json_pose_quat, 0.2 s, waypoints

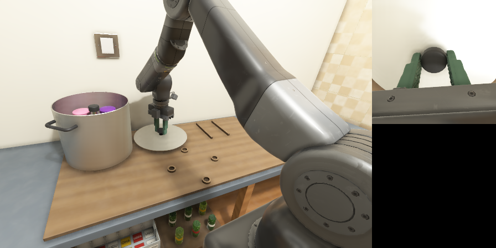R 687 26 51, 0 0 -100, -87 -50 0, 35. Base. Camera 9 272 451, 78 -43 -45, -46 -89 7
{"arm": {"position": [0.687, 0.026, 0.051], "rotation": [0.000, 0.866, -0.499, 0.000], "gripper": 0.035}, "base": [0.000, 0.000, 0.000]}

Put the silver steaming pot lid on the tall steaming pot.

{"arm": {"position": [0.688, 0.026, 0.068], "rotation": [0.000, 0.866, -0.499, 0.001], "gripper": 0.020}}
